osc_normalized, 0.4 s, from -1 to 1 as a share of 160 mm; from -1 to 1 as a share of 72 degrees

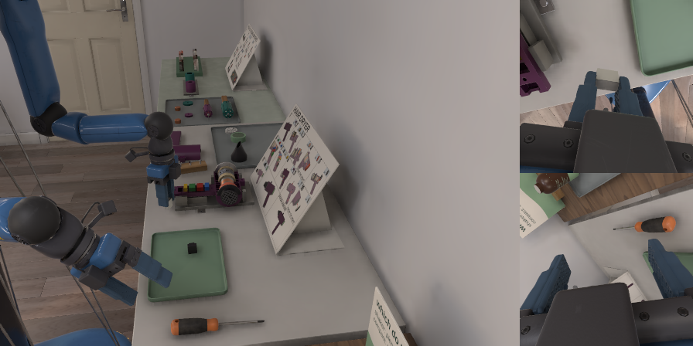R 485 -328 214, 68 13 -72, -73 21 -65, 94. L 403 157 89, 0 -1 -100, -26 -97 1, 25. Base. Camera 711 -944 802, -3 87 -49, 100 4 1

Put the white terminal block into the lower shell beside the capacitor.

[0.000, 0.000, 0.000, 0.000, 0.000, 0.000, -1.00, 0.051, 0.546, 0.007, -0.001, -0.005, 0.262, 1.00, 0.000, 0.000, 0.000]
